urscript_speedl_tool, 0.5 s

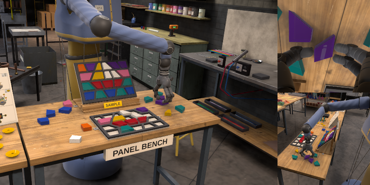R 190 672 1730, 1 100 -2, 59 -2 -81, 46, tips 0 -35 159, 15 33 160, -15 34 161. Base. Camera 693, 2 34 94, 100 -6 0

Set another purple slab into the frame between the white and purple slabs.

speedl(in_tool([0.000, 0.000, 0.000, 0.00, 0.00, 0.00]), a=5)
rq_move(215)
set_thumb([0.000, 0.011, -0.003])
set_index([0.000, -0.011, 0.000])
set_middle([0.000, -0.011, -0.001])
set_base([0.000, 0.000, 0.000])
